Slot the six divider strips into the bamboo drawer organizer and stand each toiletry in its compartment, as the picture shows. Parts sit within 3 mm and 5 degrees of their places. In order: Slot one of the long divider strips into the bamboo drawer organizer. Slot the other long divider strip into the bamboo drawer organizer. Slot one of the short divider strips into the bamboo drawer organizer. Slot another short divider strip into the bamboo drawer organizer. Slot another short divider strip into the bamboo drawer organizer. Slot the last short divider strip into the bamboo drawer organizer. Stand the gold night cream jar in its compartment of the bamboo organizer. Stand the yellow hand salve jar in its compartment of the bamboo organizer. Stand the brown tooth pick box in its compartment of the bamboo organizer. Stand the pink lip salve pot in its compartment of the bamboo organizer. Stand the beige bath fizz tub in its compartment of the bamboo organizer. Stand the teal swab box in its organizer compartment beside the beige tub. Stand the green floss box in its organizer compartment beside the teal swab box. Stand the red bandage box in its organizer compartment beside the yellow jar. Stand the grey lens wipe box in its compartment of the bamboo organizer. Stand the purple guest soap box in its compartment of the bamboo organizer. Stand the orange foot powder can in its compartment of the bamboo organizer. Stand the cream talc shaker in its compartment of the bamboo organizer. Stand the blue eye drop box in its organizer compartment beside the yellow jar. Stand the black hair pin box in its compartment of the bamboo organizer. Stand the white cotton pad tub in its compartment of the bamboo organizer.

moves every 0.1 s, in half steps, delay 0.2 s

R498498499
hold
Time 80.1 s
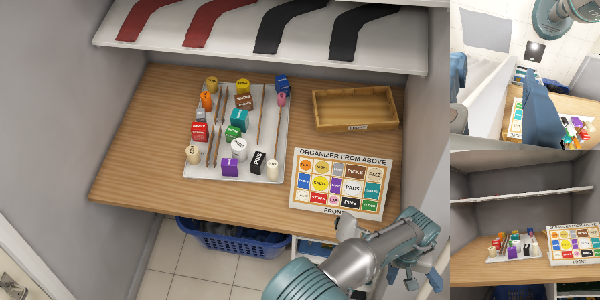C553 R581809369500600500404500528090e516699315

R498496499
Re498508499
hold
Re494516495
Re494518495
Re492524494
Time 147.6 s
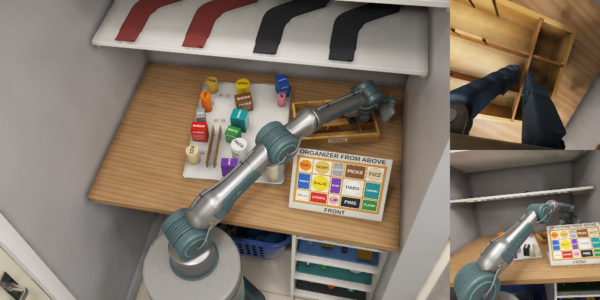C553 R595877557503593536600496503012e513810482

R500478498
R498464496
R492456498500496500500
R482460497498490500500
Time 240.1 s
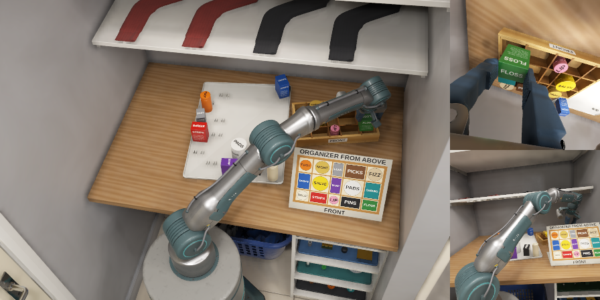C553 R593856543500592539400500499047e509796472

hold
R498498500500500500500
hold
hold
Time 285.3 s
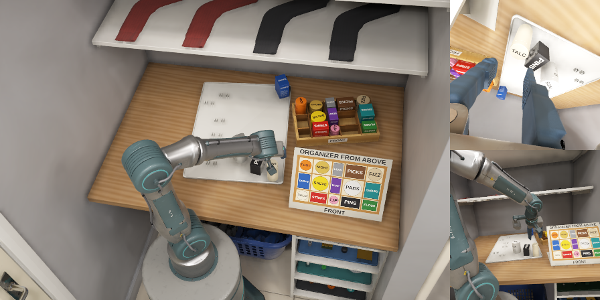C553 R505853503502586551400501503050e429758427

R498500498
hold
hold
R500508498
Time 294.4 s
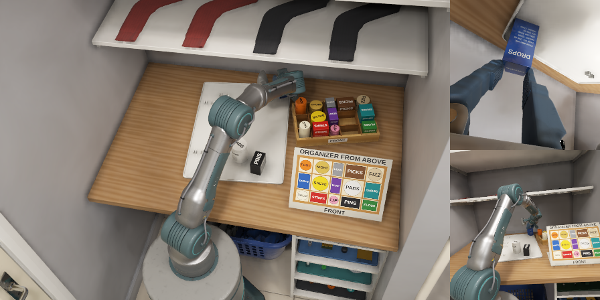C553 R520863605480564574404501473039e480784488

R497466481498502499500
R495472459498504501500
R492472430496506501500
R492472401491506502500
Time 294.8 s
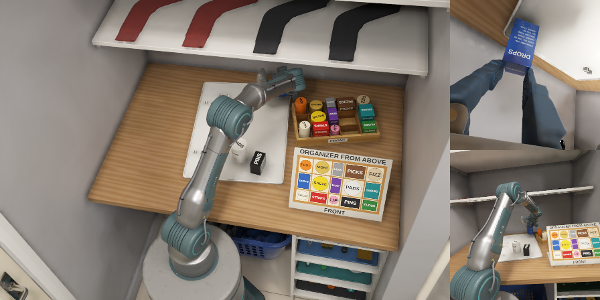C553 R520859603481565574403500474039e479782486

R496470380491508502500
R502474374491508504500
R513478381493510503500
R527480392498510502500
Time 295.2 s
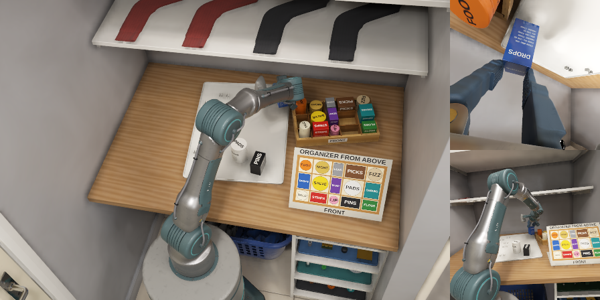C553 R519854582484567572402498480039e473772473

R543486417502512500500
R555490443504514496500
R563494468506516494500
R563498482508516494500
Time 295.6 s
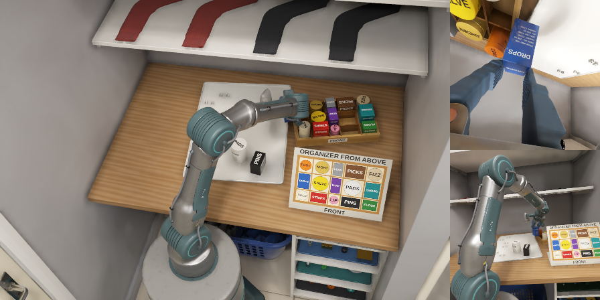C553 R526851562489567573401497488039e468765460

R544504491506512496500
R520508496
R502506500
hold
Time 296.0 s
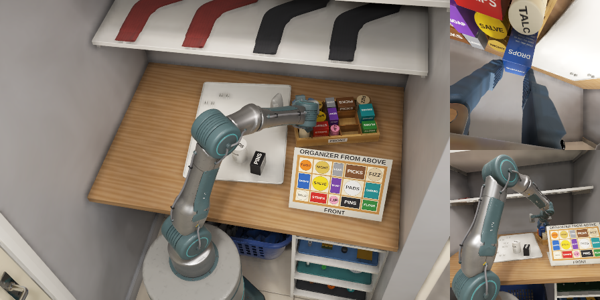C553 R537851559498564577400500497039e471766458

hold
R498496498
R498498498
R498502498
R498510496
R498518496
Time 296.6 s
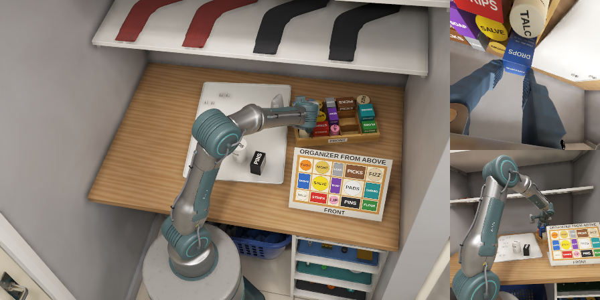C553 R537852559498564577400500497039e472766458

R498524498
R498528500
R496530500
R496526498
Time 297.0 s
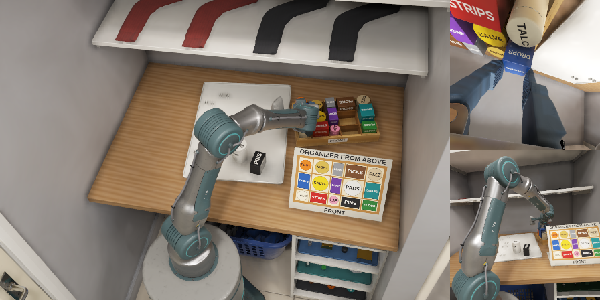C553 R537856559498564577400500498039e473767459

R498520498
R498512498
R498508498
hold
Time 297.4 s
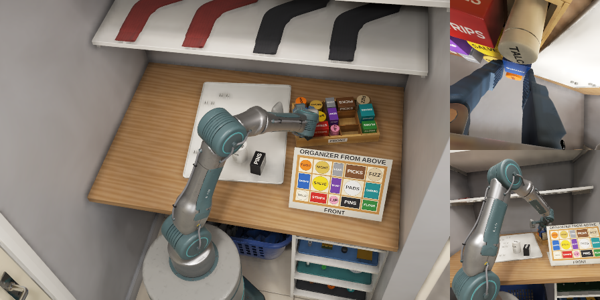C553 R537862559498564577400500497039e475768461

hold
hold
R498498500500500500510
R498498500500500500506
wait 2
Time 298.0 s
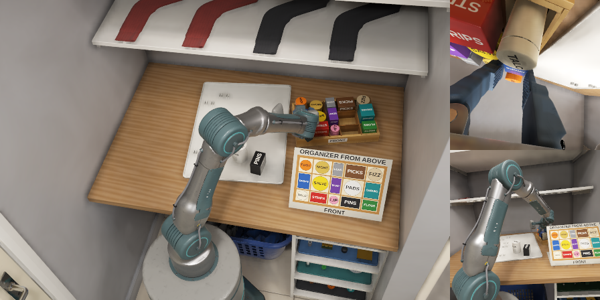C553 R537863559498564577400500497039e476769461

hold
hold
R496494498
R494492498
R492484498
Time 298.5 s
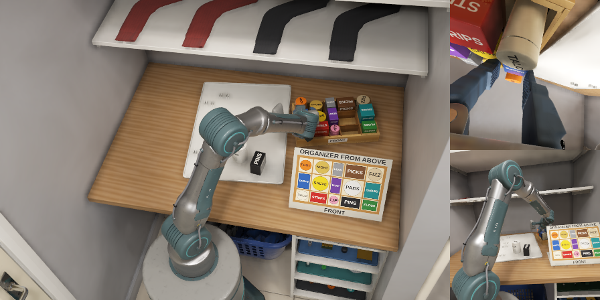C553 R537864559498564576400500497045e476769462

R494474498
R492470494494500500504
R484476484484504500500
R476484476474506500500
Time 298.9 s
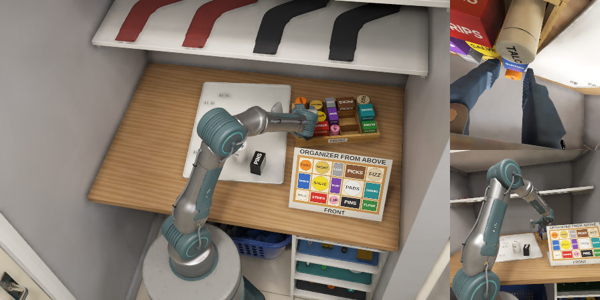C553 R536861559498564577400500497045e474768460

R468486468466508498500
R466490462462510498500
R461492455458510499500
R454496447454512501500
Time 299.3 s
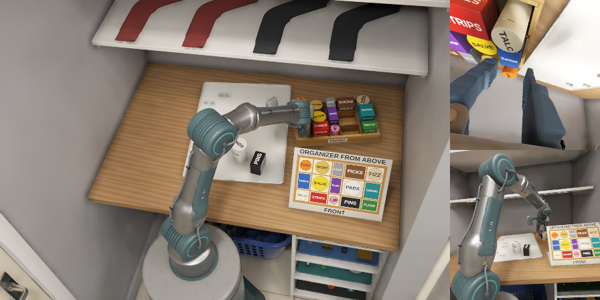C553 R532857554501576565400500501049e467765458

R445500438448514504500
R431504424438516508500
R419506409429520511500
R411506398421522514500
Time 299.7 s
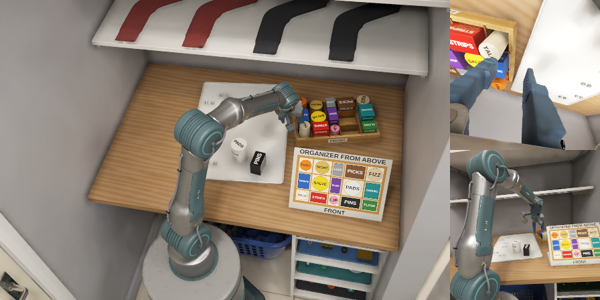C553 R523857544504593538400501510049e460762456

R408506398418522518500
R413504408421520521500
R422502420427518522500
R438502437440514522500
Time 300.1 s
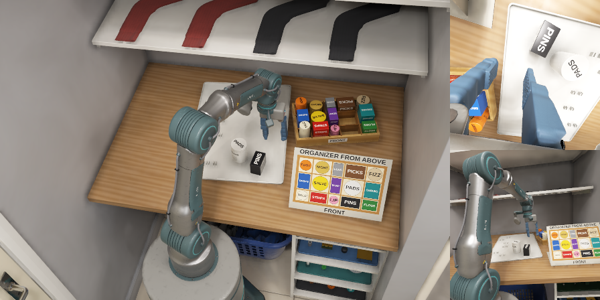C553 R506858525497599486403501525049e457763460

R456502455456510519500
R472508474473506514500
R484518487
R493520494
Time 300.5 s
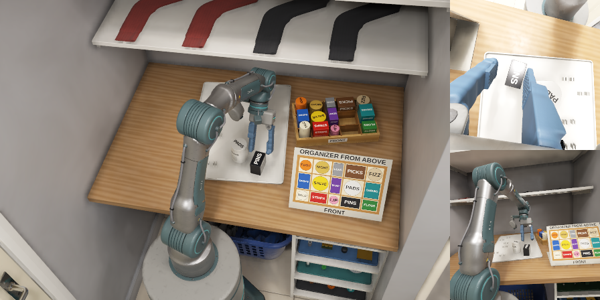C553 R494859512482584448406501534049e461767471

hold
R499500498500500500500
hold
R497498499
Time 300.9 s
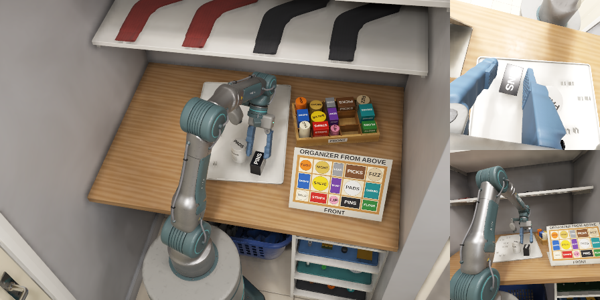C553 R492863510479580444406500535049e462769473

R498504501
R498512501
R498522501
R497528499
R499526498
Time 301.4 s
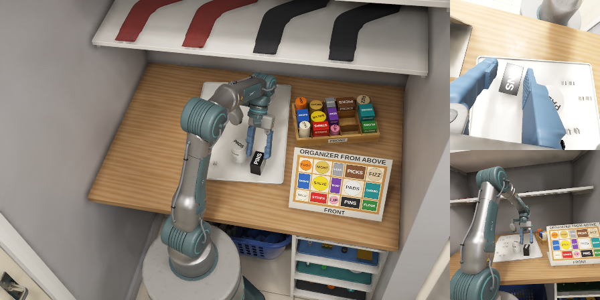C553 R492864511479580444406500535049e462769474

R503518497
R503508497500500500485
hold
hold
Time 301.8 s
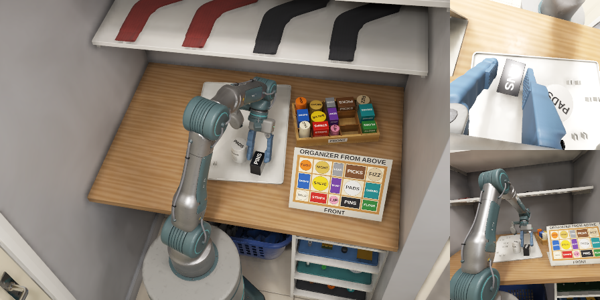C553 R492869511479580444406500535049e464770476

hold
hold
hold
R499490498500500500496
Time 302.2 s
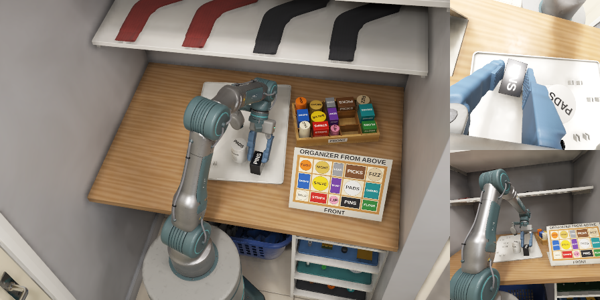C553 R492870511479580444406500535037e464771476

R499476498
R508468499500496500500
R523470498500488500500
R549476501500476500500
R579478503498464501500
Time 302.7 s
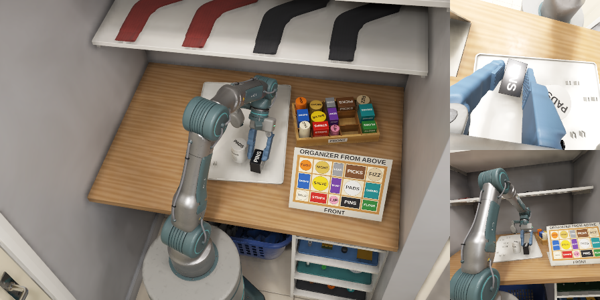C553 R493866510479580444406500535037e463770475

R605476504498452499500
R624476506498442498500
R634474508498436498500
R638476510498434498500
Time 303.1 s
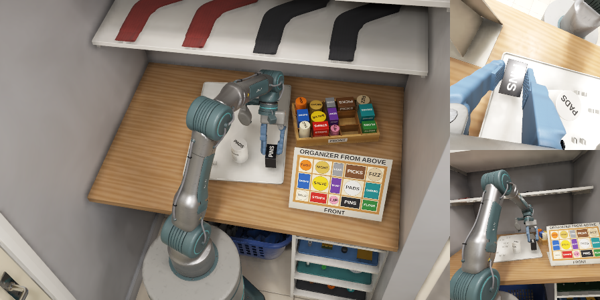C553 R508862511493580440401499511037e466772477

R637476514498432498500
R636476518499432498500
R636478524497430497500
R635480531499428497500
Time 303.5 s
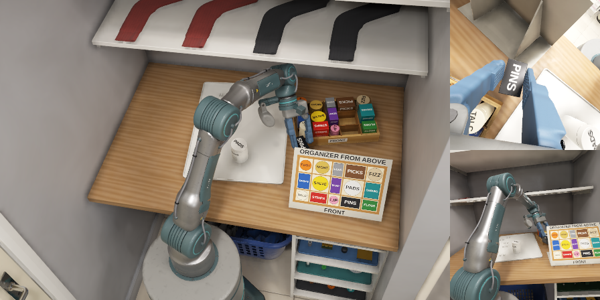C553 R537857513520579442406499466037e471774479

R630482540501424496500
R625482549503422497500
R609488559504422499500
R592498565504422500500
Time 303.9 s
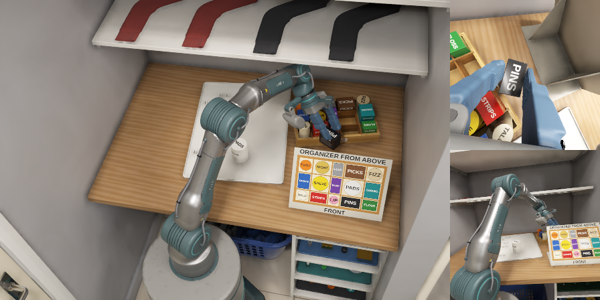C553 R565853520546578458434498425037e476776478

R565508562504428500500
R540516555503440501500
R521518539502458502500
R508520521502476502500
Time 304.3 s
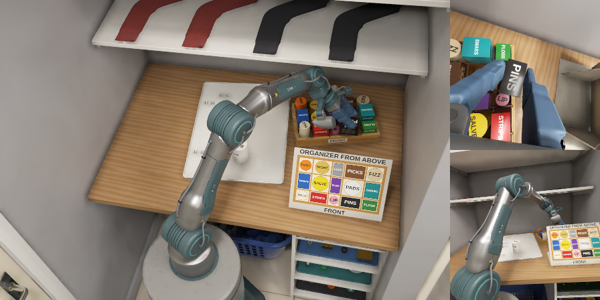C553 R585853532560579488482499402037e480777475

R500514508502490500500
hold
hold
R496496498
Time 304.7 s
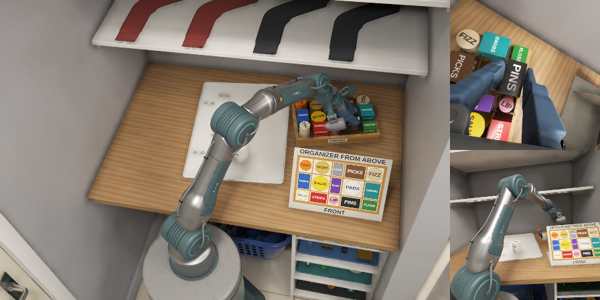C553 R588858537560580501502500400037e482777475

hold
R496500498
R496506498
R498514498500500498500
R498522498
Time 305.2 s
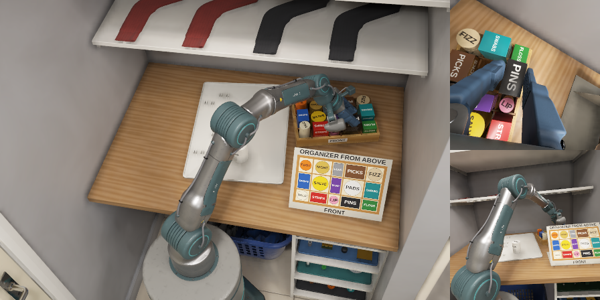C553 R588858538561580502502500400037e482777475

R498528498
R496530498
R498528498
R496524500
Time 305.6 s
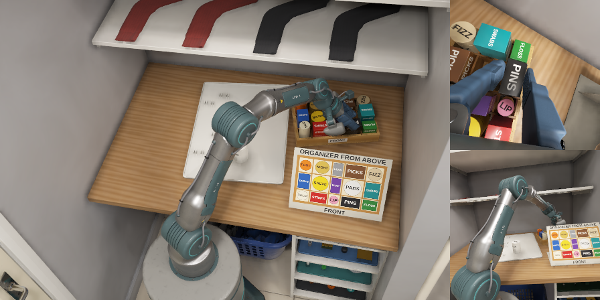C553 R588864537561579501502500400037e483778476

R498516500
R498510498
R498504498
hold
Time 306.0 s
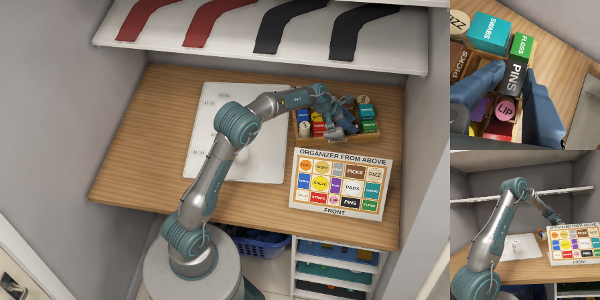C553 R588869538561579501502500400037e484780477

hold
R496500498500500500510
R496500498500500500506
hold
hold
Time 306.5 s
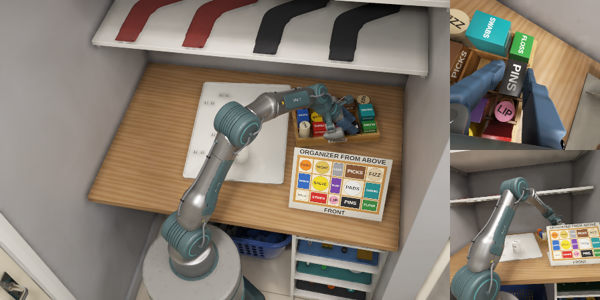C553 R588869537561579502502500400039e485780477

R498494498
R498490496
R498482494
R496472496
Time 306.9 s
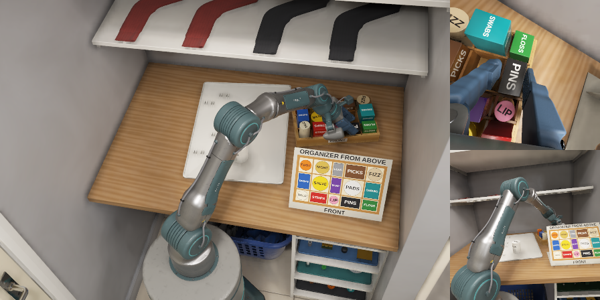C553 R588869537561579502502500400043e485780477

R486464496500500500525
R468462491500500498500
R438464485502502496500
R407466478502502496500
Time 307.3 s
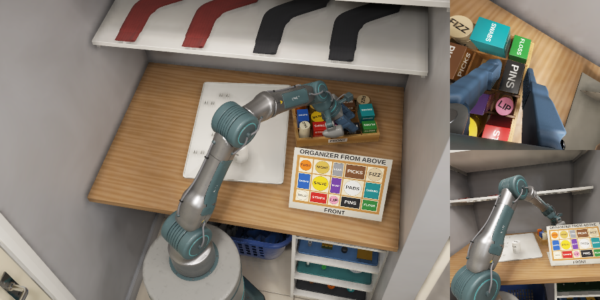C553 R586864537561579502502500400043e483778475

R384468476500502496500
R374474474498502496500
R368480474
R366484475500502498500
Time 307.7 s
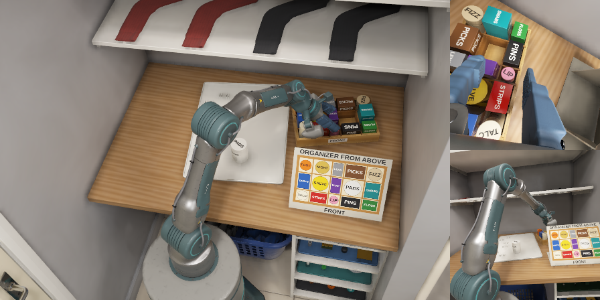C553 R567858532564577502501501400068e470769468

R366486473500504498500
R366490473498504498500
R368490472
R368490473498502498500
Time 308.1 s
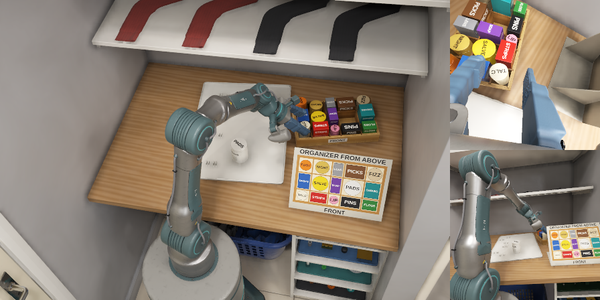C553 R539855527566575501500501400068e454761457

R368490471
R366492471500500498500
R370492472500502498500
R376494473498502498500
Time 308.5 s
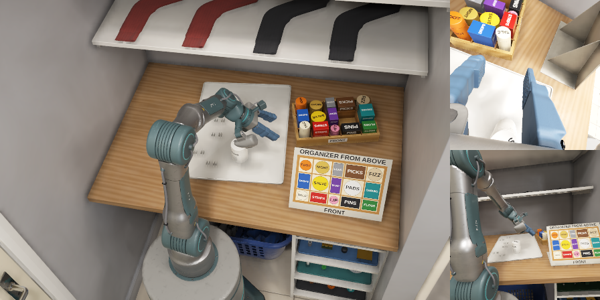C553 R512853522568574500499501400068e443758446

R396496478
R422500483500502500500
R452510489500502500500
R478520494
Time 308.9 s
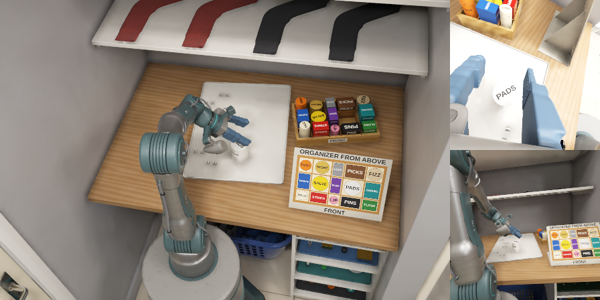C553 R488852517569572499499500400068e439757437

R494520498
hold
hold
hold
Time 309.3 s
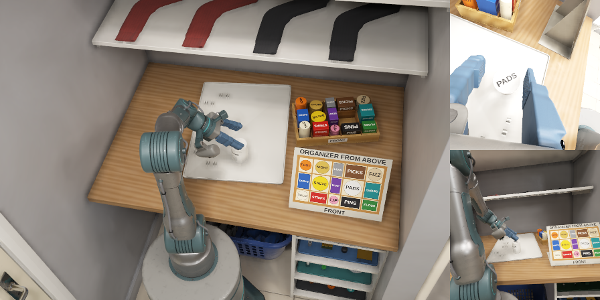C553 R484856516570572499498500400068e438757438

hold
hold
hold
R502500498
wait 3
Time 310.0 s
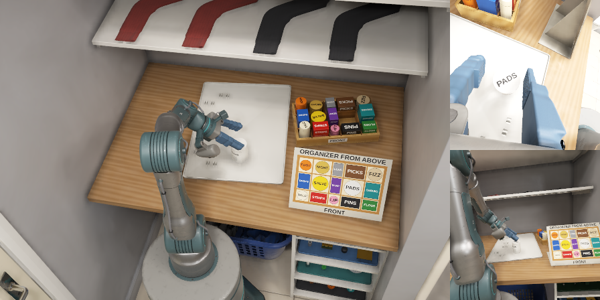C553 R484856516569572499498500400068e438757438

R500508498
R500520498
R500530498
R500530498
R500524500
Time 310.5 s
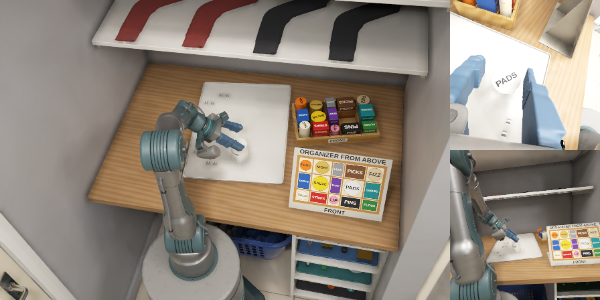C553 R484858516569572499498500400068e438757440

R500514502500500500486
hold
hold
hold
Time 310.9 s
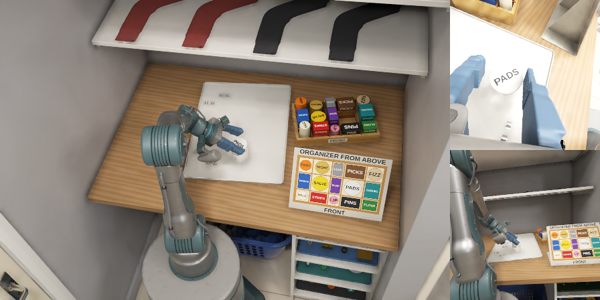C553 R485864517570572498498500400067e438758444

R500496498
R500484498500500500497
R504470500
R518464504500498500497
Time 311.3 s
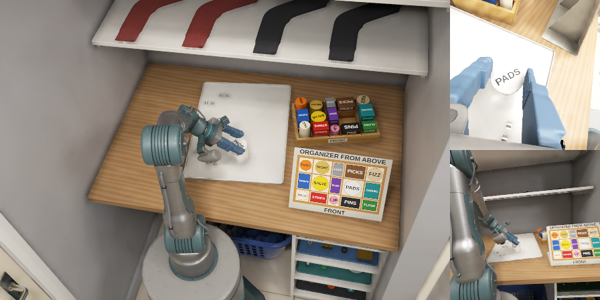C553 R484864517569572498498500400057e438758444

R538462509500496500497
R568458517502494498500
R592452524502492498497
R610448529502492498500
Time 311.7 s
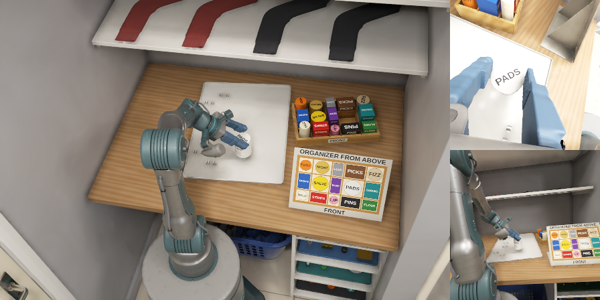C553 R490856518569572500500500400057e439757440

R615448532502492496497
R619452534502490494497
R621456533502490494500
R620460531502492494500
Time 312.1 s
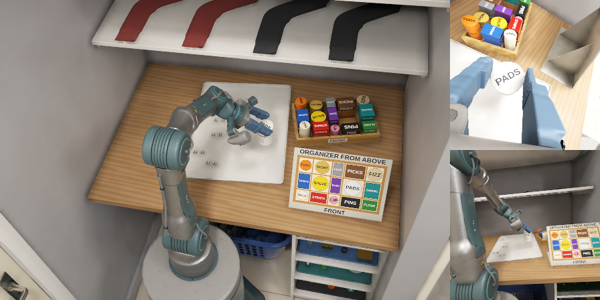C553 R513847525570572504505501400057e441757441

R618468531501492492497
R620476533501492492497
R623480533501494492500
R627488535501494494500
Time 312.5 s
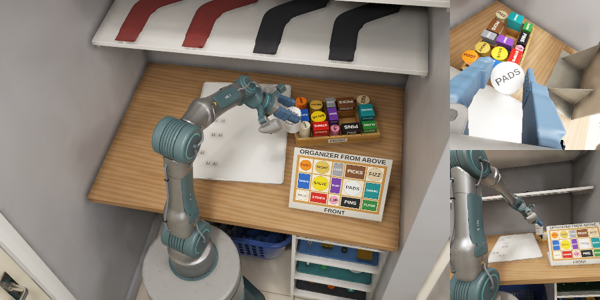C553 R538840531572569509511501401057e447759448

R626494536501494494497
R626504538501492494500
R621510540501492494500
R609520540501490496500
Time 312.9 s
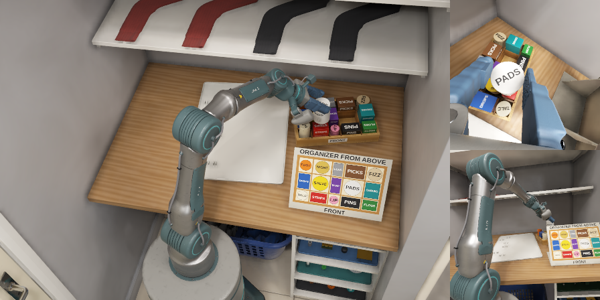C553 R564838539573567512515500401057e459763460

R591530539500490500497
R563540533499488506500
R539548529497486512497
R518542521500488510500
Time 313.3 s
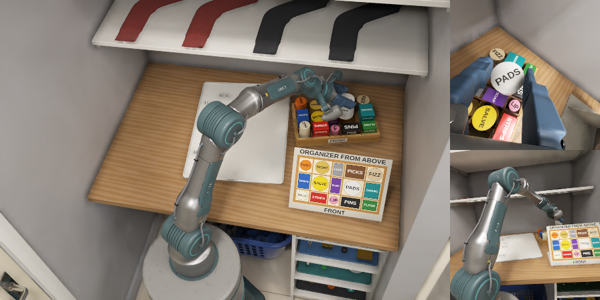C553 R586843547572567516522499402057e474771470

R506532510500494506500
R497516503499498502497
R496504501500498500497
hold
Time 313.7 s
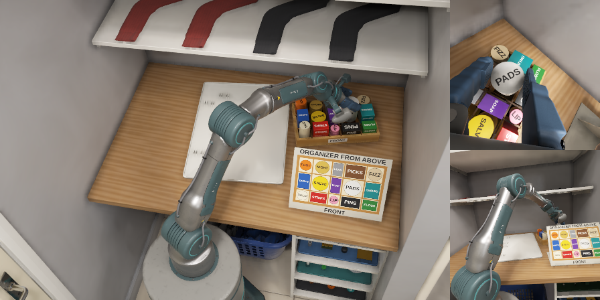C553 R590852550567572520528500404057e481777475

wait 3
R496496499
R494494498
hold
R496496499
